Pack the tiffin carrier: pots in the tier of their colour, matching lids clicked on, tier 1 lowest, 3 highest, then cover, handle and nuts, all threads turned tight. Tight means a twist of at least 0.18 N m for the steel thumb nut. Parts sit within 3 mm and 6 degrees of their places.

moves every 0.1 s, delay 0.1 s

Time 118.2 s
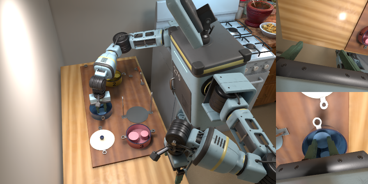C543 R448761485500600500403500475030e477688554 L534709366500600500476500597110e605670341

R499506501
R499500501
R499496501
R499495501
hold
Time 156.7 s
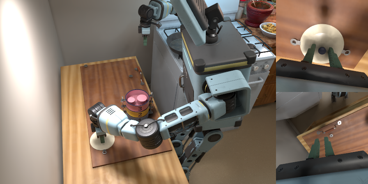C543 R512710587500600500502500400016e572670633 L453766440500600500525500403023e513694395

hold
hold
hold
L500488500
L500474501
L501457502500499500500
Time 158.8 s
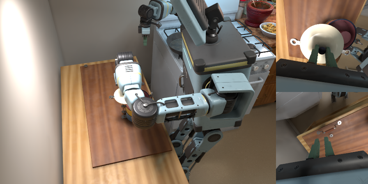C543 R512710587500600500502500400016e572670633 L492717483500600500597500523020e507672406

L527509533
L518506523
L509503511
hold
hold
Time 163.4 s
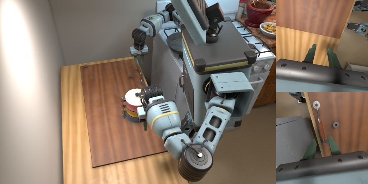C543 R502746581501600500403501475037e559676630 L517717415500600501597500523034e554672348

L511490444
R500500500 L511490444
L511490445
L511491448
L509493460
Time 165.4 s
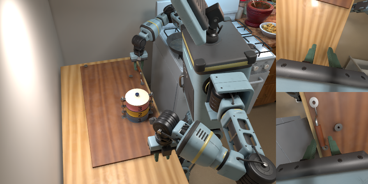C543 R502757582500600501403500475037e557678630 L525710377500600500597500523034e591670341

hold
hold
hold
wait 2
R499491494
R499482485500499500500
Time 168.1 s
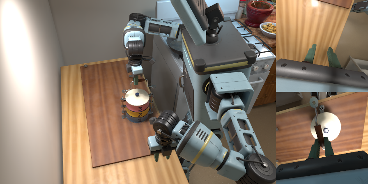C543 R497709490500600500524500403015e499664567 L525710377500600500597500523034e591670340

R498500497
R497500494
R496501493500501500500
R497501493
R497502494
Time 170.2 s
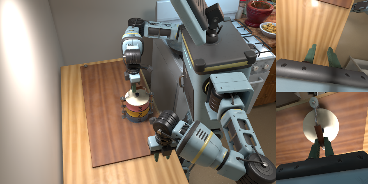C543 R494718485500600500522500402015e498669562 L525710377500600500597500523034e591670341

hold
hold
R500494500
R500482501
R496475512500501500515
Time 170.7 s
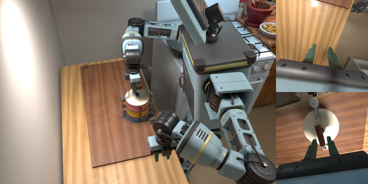C543 R495716485500600500522500402030e498667562 L525710377500600500597500523034e591670340

R489476532e507486529
R484484548500503500500e512491543
R482492557500505500500e516498549
R481498559500508500500e520503549
R481501559500511500500e522504546
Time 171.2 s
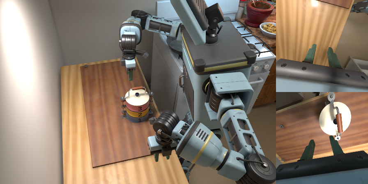C543 R487707507500600499516499401045e505664584 L525710377500600500597500523034e591670341

R481500558501513500500e524503542
R481501559501514500500e525504538
R480500558500514500500e526503534 L500500500
R481502559500514500500e525504530
R481501559501514500500e524503526
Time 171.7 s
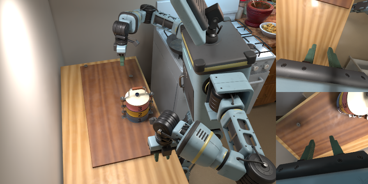C543 R476708539500600499491499400045e518666605 L525710377500600500597500523034e591670340

R480501559501514500500e522502522
R480500558500514501500
R480501558500515501500
R480500559501515500500
R480500559501514500500
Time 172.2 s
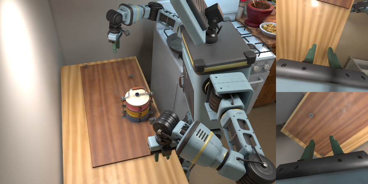C543 R465708572500600499464499407045e528668615 L525710377500600500597500523034e591670340

R480500558501513500500
R480500559501511501500e503497502
R480501559500509501500e498495498
R480500557501507501500
R483500549
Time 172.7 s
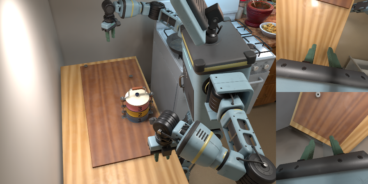C543 R453708607500600499444499417045e529667615 L525710377500600500597500523034e592670341

R487501536501501500500
R491500520
R496499507
R499499501
hold
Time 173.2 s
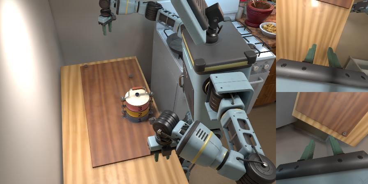C543 R449709618500600500443500418045e525666612 L525710377500600500597500523034e591670340

hold
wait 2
R499500499
hold
hold
R499501500
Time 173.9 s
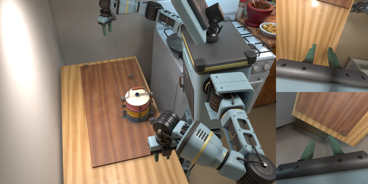C543 R449709618500600500443500418045e525666612 L525710377500600500597500523034e591670340

hold
R500500500 B501499501
B506495508
B516488520
B527480533
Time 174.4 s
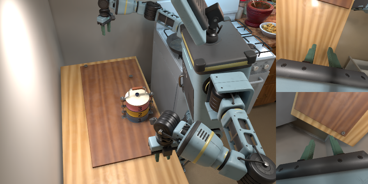C543 R440708615499600500446500416045e518666612 L526710377499600501596501527034e592670343

B534475541
B536474542
B531477537
B522483528
B511492514
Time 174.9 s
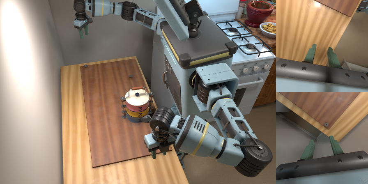C543 R405709605500600500458500409045e483666612 L522710381500600500592500539034e595670356

hold
hold
hold
hold
hold
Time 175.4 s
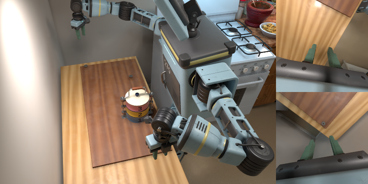C543 R407709604500600500458500409045e482666611 L523710381500600500592500539034e595670356

hold
hold
R501511499
R500524498500499500500
R500540498500497500500
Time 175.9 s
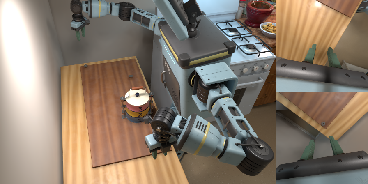C543 R407714604500600500458500409045e483669612 L523710381500600500592500539034e595670356

R500550497500495500500
R501557496500495500500
R500557495500494500500
R500556495499494500500e498519495
R500553496499496500500
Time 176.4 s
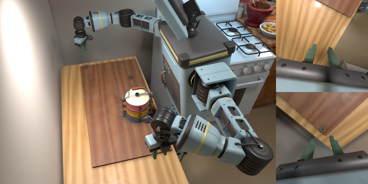C543 R407744602500600500468500405045e482680611 L523710381500600500592500539034e595670356

R500542498500498501500
R500528498
R500513499
hold
hold
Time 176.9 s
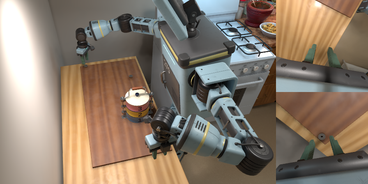C543 R407757601500600500470500405045e482686609 L523710381500600500592500539034e595670356

hold
hold
R501499501
hold
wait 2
R499509501
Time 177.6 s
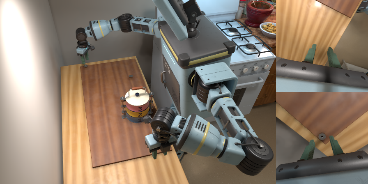C543 R407757602499600500470500405045e482686610 L523710381500600500592500539034e595670356

R498517502
R498522501500499499500
R498521500
R499516500
R500510501
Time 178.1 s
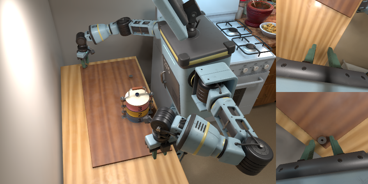C543 R406767602500600500470500405045e480691605 L523710381500600500592500539034e595670356

R500505500
hold
hold
R500500500500500500473
hold
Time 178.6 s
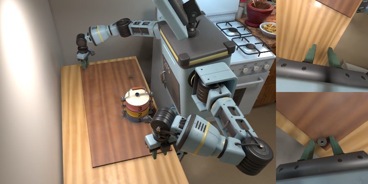C543 R406768602500600500470500404037e480691605 L523710381500600500592500539034e595670356

hold
hold
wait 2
R505492494500500500490
R512484487
R521481477500497500500e515485524
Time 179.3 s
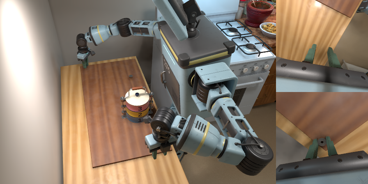C543 R408765599500600500470500404026e482689609 L523710381500600500592500539034e595670356

R529482468500494500500
R534482461499490499500
R537481456499484499500
R540481453500478499500
R541481453500473499500
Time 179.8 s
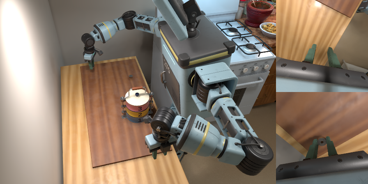C543 R427755579500600501495501400025e490684619 L523710381500600500592500539034e595670356

R541480453499470499500e503492504
R540480453499468500500e499492500
R540481452500468500500e494495495
R541481452500468499500e489497491
R539481452500468499500e485497486
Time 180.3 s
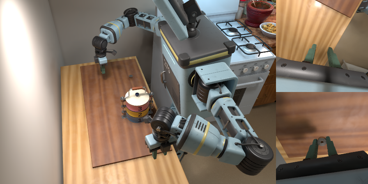C543 R447745556499600501546501411025e489680619 L523710381500600500592500539034e595670356

R536480450500467499500e480497479
R533479448500468500500e475496472
R531481447500468499500e472496465
R528482446500468499500e470496458
R524480444499469500500e471494451
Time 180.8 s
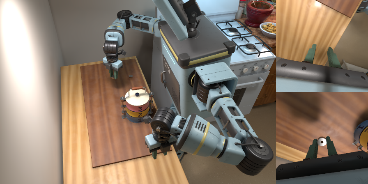C543 R467733525500600500591500459025e475678601 L523710381500600500592500539034e595670356

R521482443500472500500e473493445
R518480442500475500500
R515481441500480500500
R511483442500486500500
R507485450499492500500
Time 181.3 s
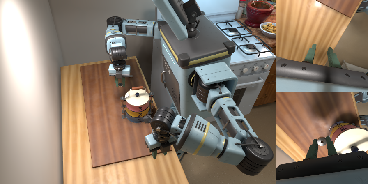C543 R477724496500600501600500498025e465674568 L523710381500600500592500539034e595670356

R506489462499497500500
R503494478
R501497492
hold
hold
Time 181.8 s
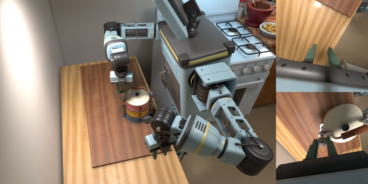C543 R479720482500600500600500503025e465672557 L523710381500600500592500539034e595670356

hold
R499510499
R499518498e500507499
R500519499e500507500
R500514500
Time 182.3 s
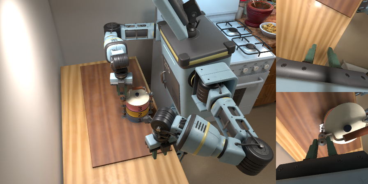C543 R479725481500600500600500503025e465675557 L523710381500600500592500539034e595670356

hold
R500502500500504500500
R500501500500524500500
R500501500500547500500
R500501500500557500500
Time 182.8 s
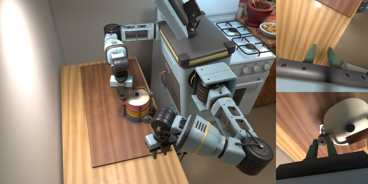C543 R479727481500600500595500468025e465676557 L523710381500600500592500539034e595670356

R500501500500559500500e500500500
R499501500500560500500
R499500500500560499500
R499500500500559499500
R499500500500559500500
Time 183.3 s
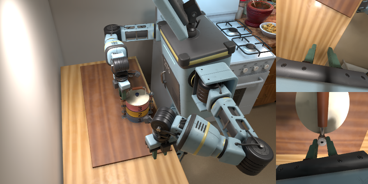C543 R479727481501600500513500401025e465678557 L523710381500600500592500539034e595670356

R499500500500559500500e500499500
R499500501501559500500
R499500501501559500500
R499500501501559500500
R499500501500559500500
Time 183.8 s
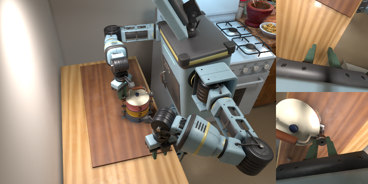C543 R479727481500600500423500436025e465679557 L523710381500600500592500539034e595670356

R499500501500559500500e500501500
R499500501501559500500
R499500501501559500500
R500500501500559500500
R500500501500560500500e500501501
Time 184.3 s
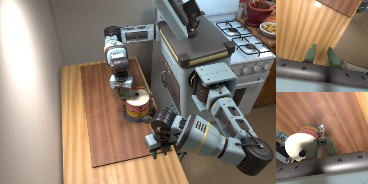C543 R479728481500600500414500550025e465680557 L523710381500600500592500539034e595670356

R500500501500559499500
R500500501500559499500
R500500501500559500500
R500500501500559500500
R500500500500559500500e500501500
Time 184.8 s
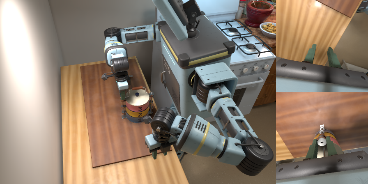C543 R479728481500600500496500600025e465682557 L523710381500600500592500539034e595670356

R500500500500559500500
R500500500500559500500
R500500500500555499500
R500499500500534499500
R500499500500512500500
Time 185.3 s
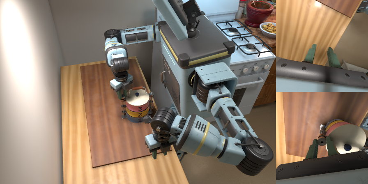C543 R479728481500600500586500551025e465684556 L523710381500600500592500539034e595670356

hold
hold
R500500500500500500510
R500500500500500500506
hold
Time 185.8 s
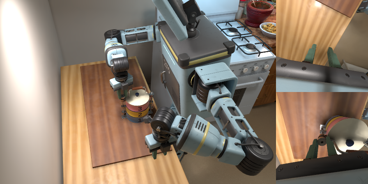C543 R479728481500600500587500550032e465684556 L523710381500600500592500539034e595670356

hold
R500500500500496500500
R500499500500477500500
R500498500500456500500e499490501
R500498501500445500500e498479502
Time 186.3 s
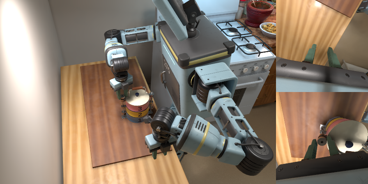C543 R479727481500600500572500569031e465682556 L523710381500600500592500539034e595670356

R500499501500443500500
R500501500500444500500e499493501
R500501500500444500500
R499499500500444500500
R500499500500444500500
